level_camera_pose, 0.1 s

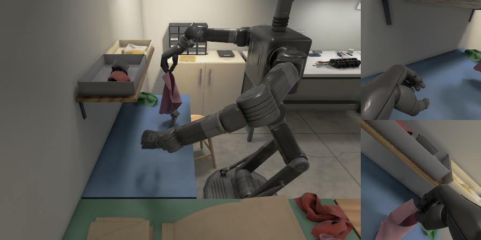R -59 417 1087, -10 100 -1, -99 -10 -5, 0, tips 16 43 123, 22 56 125, 5 53 124, -13 50 122, -28 52 109. L -110 608 770, 8 76 64, 96 10 -24, 23, tips 15 -27 124, 21 -65 126, 4 -66 125, -13 -67 121, -28 -68 109. Base. Camera 1538, 0 55 84, 100 0 0
R485604522490600499401490495000t500500500i500500500m500500500r500500500l500500500 L473652442508576564596510476023t500500500i500500500m500500500r500500500l500500500 B500500500

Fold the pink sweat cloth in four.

Rt500508497i499492497m499499500 L473652442508576564596510476024l500499500
